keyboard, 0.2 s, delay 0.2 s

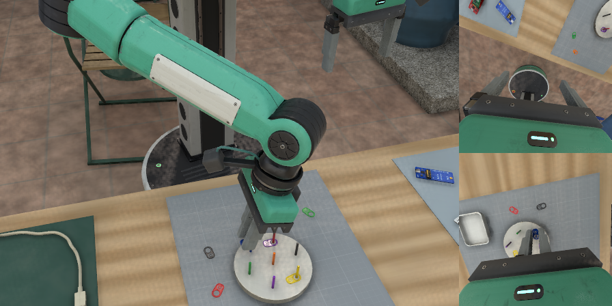R 32 571 435, -25 96 -7, -26 0 97, 14. L 223 400 691, 0 100 0, -91 0 -42, 110. Camera 1426, 0 67 74, 100 -1 0

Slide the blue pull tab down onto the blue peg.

R> f10 w1 x2
